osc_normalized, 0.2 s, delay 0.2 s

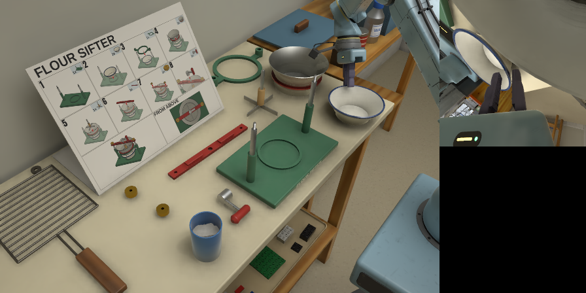R 461 -242 872, -40 38 -83, 59 -59 -55, 20. Camera 101 701 1509, 49 -55 -68, -75 -66 0

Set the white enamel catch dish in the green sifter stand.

[-0.015, 0.017, -0.011, 0.005, 0.005, 0.000, 0.97]
